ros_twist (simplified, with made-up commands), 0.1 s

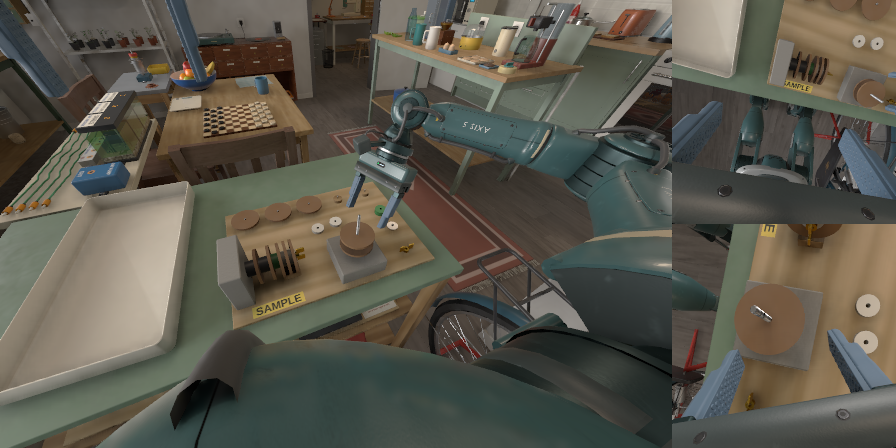R 421 -227 135, -17 42 -89, 92 38 0, 79. L 412 59 424, 0 0 -100, 0 -100 0, 110. Base. Head -22 46. Camera 104 -29 484, 64 -25 -72, -37 -93 0

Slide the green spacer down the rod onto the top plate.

right_twist: {linear: {x: 0.137, y: -0.142, z: -0.075}, angular: {x: 0.02, y: 0.01, z: 0.00}}
right_gripper: {position: 0.065}
left_twist: {linear: {x: 0.000, y: 0.000, z: 0.000}, angular: {x: 0.00, y: 0.00, z: 0.00}}
left_gripper: {position: 0.110}
cmd_vel: {linear: {x: 0.000, y: 0.000}, angular: {z: 0.00}}
head: {pan: 0.00, tilt: 0.00}
